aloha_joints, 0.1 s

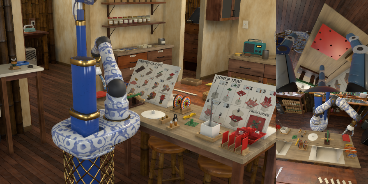R joints -67 43 -6 71 10 68 58, 290 506 100, -9 0 -100, 100 0 -9, 141, tips 0 -78 146, 68 39 147, -68 39 147. Torso joints 492. Base. Camera -1136 -1380 751, 68 68 -28, 71 -70 1
[-1.167, 0.757, -0.105, 1.246, 0.166, 1.192, 1.020, 0.99, 0.000, -0.078, 0.146, 0.068, 0.039, 0.147, -0.068, 0.039, 0.147, 0.492, 0.000, 0.000, 0.000]

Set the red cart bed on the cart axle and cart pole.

[-1.166, 0.767, -0.105, 1.245, 0.167, 1.183, 1.019, 0.99, 0.000, -0.079, 0.147, 0.068, 0.039, 0.147, -0.067, 0.039, 0.147, 0.492, 0.000, 0.000, 0.000]
